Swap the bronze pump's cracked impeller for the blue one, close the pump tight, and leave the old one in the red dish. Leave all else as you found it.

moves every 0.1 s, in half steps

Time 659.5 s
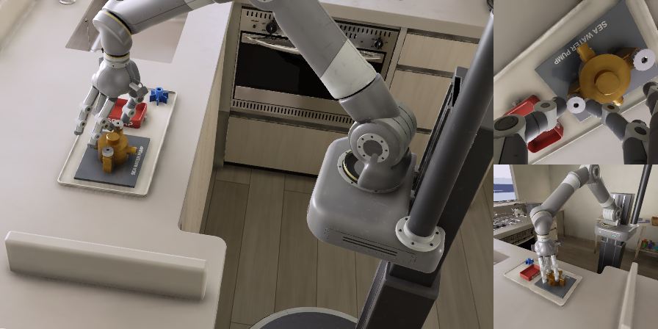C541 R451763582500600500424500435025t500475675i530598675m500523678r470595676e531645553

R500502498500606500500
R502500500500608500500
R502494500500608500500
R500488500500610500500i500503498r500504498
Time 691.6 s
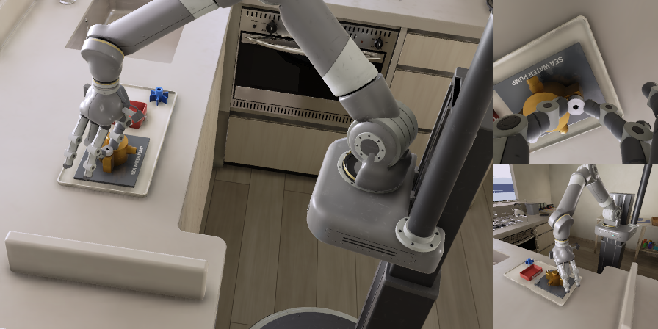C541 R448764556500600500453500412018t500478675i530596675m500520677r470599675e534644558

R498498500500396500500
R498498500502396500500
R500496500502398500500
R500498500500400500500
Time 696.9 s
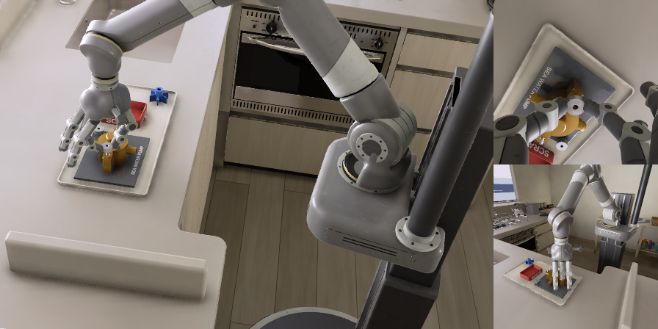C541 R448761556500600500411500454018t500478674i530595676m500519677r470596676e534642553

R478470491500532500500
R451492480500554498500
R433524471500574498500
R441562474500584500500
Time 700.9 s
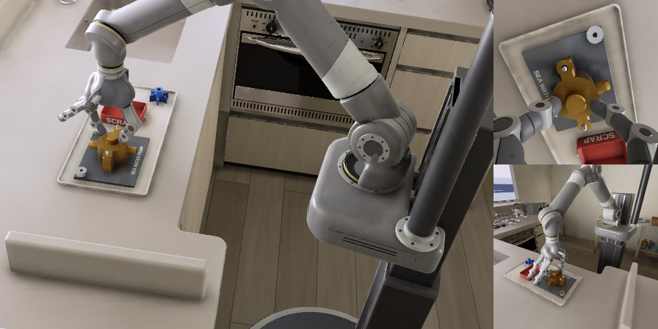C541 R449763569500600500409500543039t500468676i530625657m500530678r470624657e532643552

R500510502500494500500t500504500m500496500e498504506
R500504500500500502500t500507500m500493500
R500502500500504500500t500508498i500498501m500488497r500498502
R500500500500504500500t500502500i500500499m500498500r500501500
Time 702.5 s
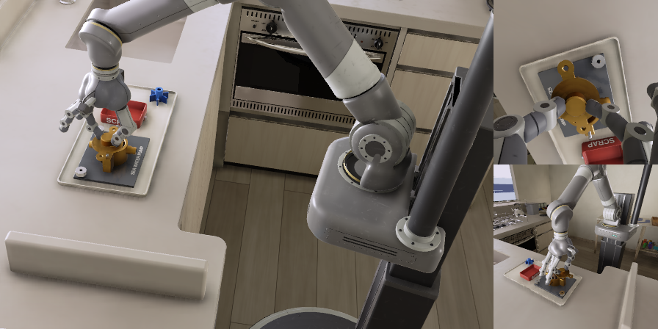C541 R448755554500600500410500543024t500475675i530601673m500522677r470601674e534638546

R490514394i500493504
R490524398
R490534400
R492544404
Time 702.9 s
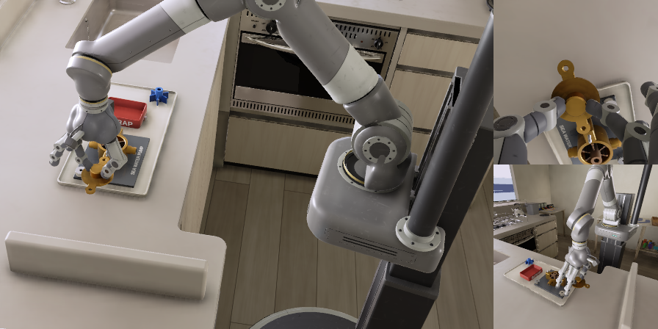C541 R446762531500600500410500543024t500475675i530595676m500522677r470598675e530640536

R495560418
R496572436
R497564462
R499546486
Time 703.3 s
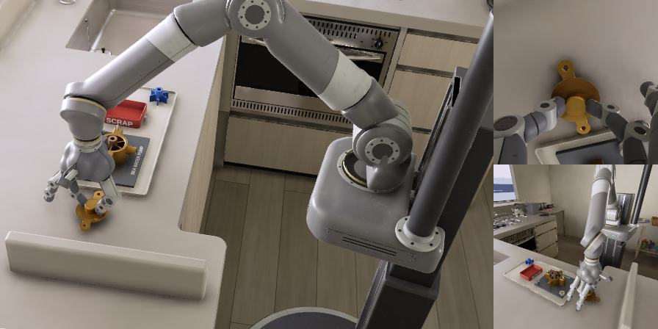C541 R445776519500600501410500543024t500475675i530595677m500522677r470598675e523646530

R500524500498498502500
R502510500498496500500t500524490m500464483r500499500
R500502500500498500500t500508498m500487496
R500500500500502500500t500499500m500501500r500501500
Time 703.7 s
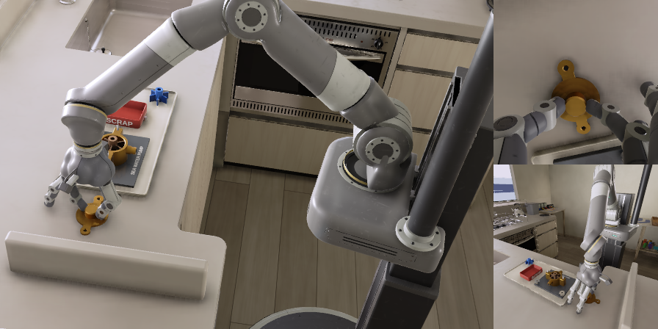C541 R445779519500600500409500542026t500474675i530595677m500523677r470597676e522648530

R500500500500504500500t500498500m500502500r500501500
Rt500497500m500503500
Rt500497500m500503500
Rt500497500
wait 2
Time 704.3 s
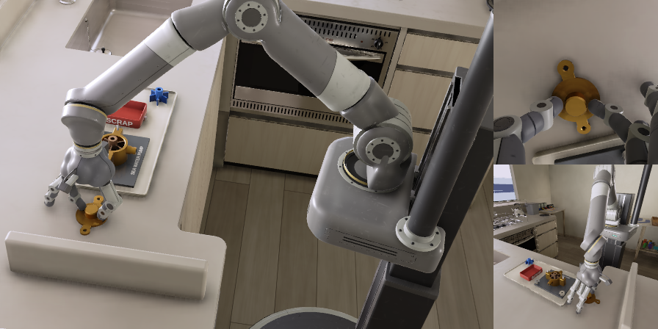C541 R445779519500600500410500543034t500470675i530595677m500528678r470598675e521648530

R500494500
R500486502500502502500t500503501i500530480m500497501r500527481
R502466506504516506500t500504501m500496501
R504448512506532510500
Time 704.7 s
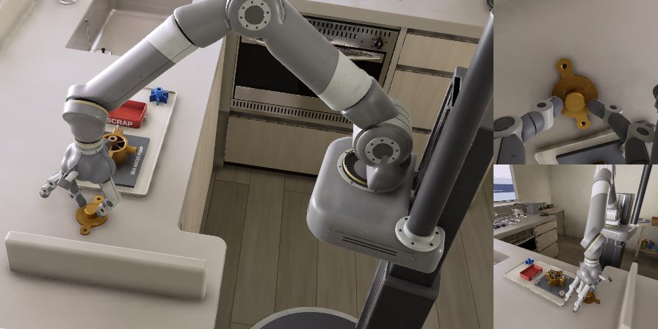C541 R445775520498600501412498548032t500471676i530615665m500526678r470616664e524645529

R507436532509554518500t500504499i500509493m500495498r500508493
R510438558511574526500t500511496i500497503m500484494r500497503e559442474
R511446574509582532500t500501500i500501499m500499500r500501499
R513456582505580534500m500503502r500501499
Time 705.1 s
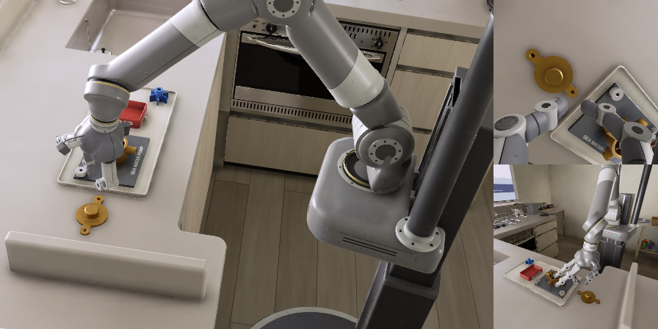C541 R446762532483598513449480584014t500478674i530622659m500515675r470623659e536633523

R511466586501578536500m500508503
R511474588497576538500t500498501i500503497r500504497
R513482590496574542500
R513490590494574544500i500504496r500504497
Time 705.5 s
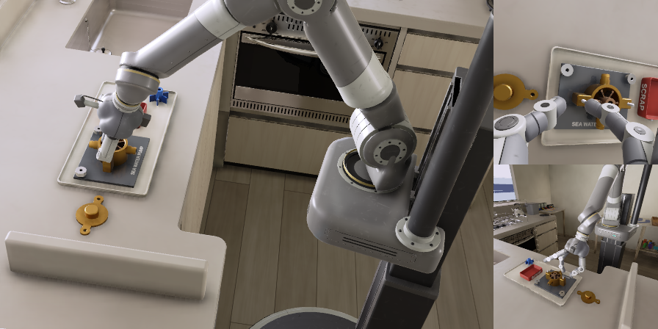C541 R449756551467591526511476597025t500474676i530622660m500523678r470624658e544627517

R511502586490570546500r500501499
R509514580488562544500
R506516554491542532500
R503516524497522516500r500502498
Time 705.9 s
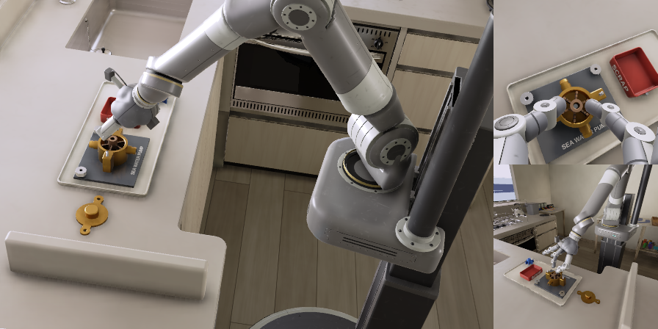C541 R450757568454581536557495582026t500474676i530622659m500523678r470623659e542629508

R502512506500508506500
R500504500502502502500
R500500500
hold
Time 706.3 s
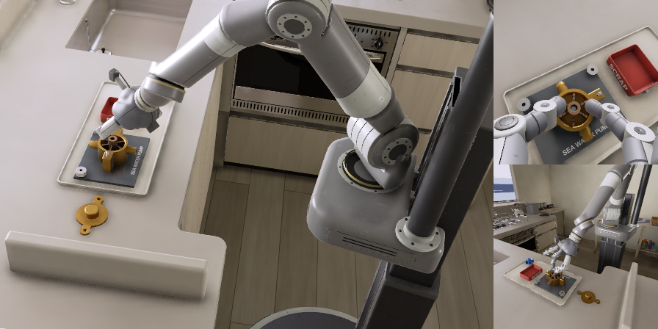C541 R451758568453580538560497580026t500474676i530622659m500523678r470623659e540631505

hold
R500504500
R500508500
R498516500500498500500
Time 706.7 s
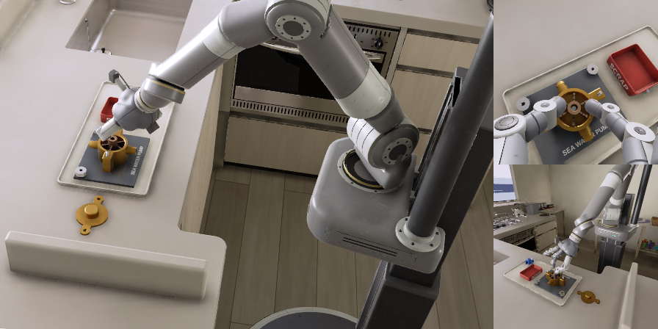C541 R451759568453580538560497580026t500474676i530622659m500523678r470623659e540632505

R498522502
R500524502
R502524500
R502518500500498500500
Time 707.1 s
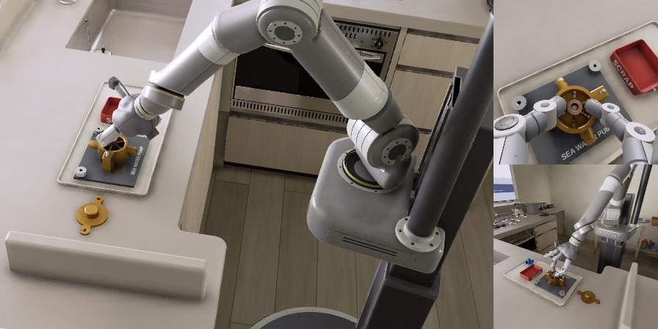C541 R451764569453580538559497580026t500474676i530622659m500523678r470623659e536634505

R500510500500494500500t500504500i500503497m500497500r500502498
R500504500500498500500t500505500m500495500
R500502500500504500500t500505500
Rt500505500i500503497m500495500
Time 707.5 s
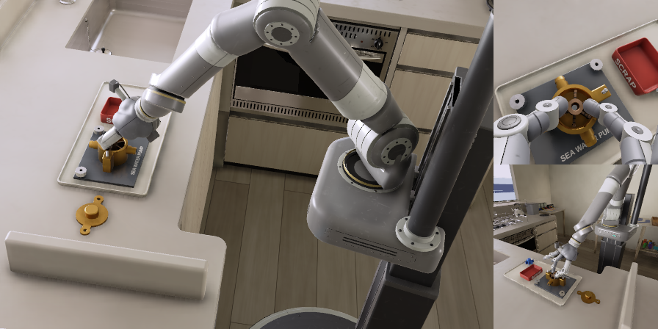C541 R451766568453580538559497581019t500478676i530621660m500520678r470622659e535635505

Rt500501500m500499500
Rt500511496i500502498m500482493r500501499
Rt500523489i500499501m500465482r500497502
R500500500t500532483i500495504m500454471r500494505
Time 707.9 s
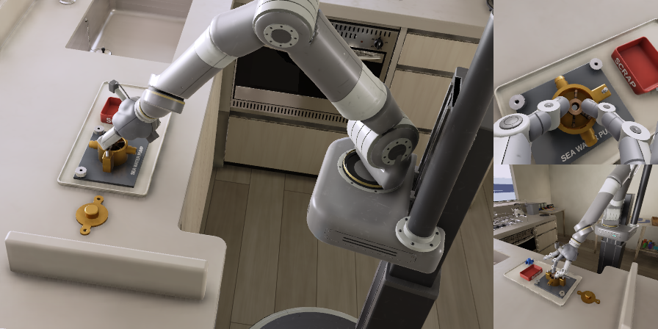C541 R451766568453580538559497580014t500480676i530620661m500517678r470621661e535635505

R500496500i500493506r500492506
R500490500t500532483i500492506m500454471r500494505
R500480500i500493505r500495503
R500470502t500531484i500495504r500498501
